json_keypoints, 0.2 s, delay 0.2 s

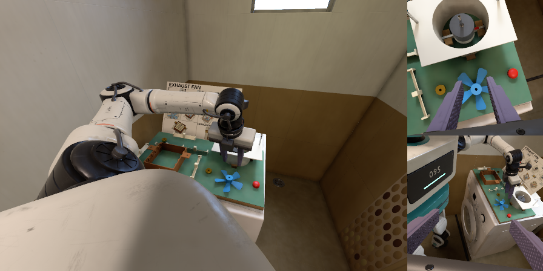R 334 -119 442, -26 77 -58, 92 38 8, 128. L 391 395 134, 27 16 -95, 61 -79 4, 42. Base. Head 63 36. Camera 110 78 537, 37 72 -58, 89 -46 0
{"right": {"points": [365.8, -210.9, 511.9, 266.2, -146.4, 435.8, 402.8, -90.7, 448.2]}, "left": {"points": [359.1, 376.1, 247.9, 410.2, 370.7, 135.1, 371.9, 419.9, 132.6]}, "base": [0.0, 0.0, 0.000], "head": [1.095, 0.624]}

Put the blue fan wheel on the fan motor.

{"right": {"points": [365.8, -210.8, 512.0, 266.3, -146.3, 435.8, 402.9, -90.7, 448.2]}, "left": {"points": [352.4, 367.1, 205.5, 398.7, 360.2, 90.6, 364.3, 412.3, 90.6]}, "base": [-0.1, 0.0, 0.001]}
